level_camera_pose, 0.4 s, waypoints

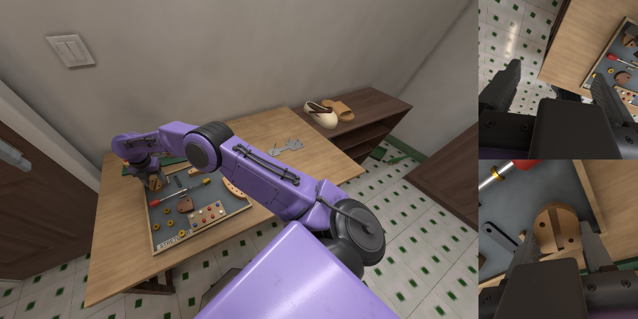R -350 563 371, 0 100 0, -99 0 -16, 55. L -532 282 198, 0 100 0, 78 0 63, 94. Base. Head -39 49. Camera 598, 0 75 66, 100 0 0
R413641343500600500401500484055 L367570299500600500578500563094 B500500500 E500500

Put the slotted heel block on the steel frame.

R421626346500600500400500493045
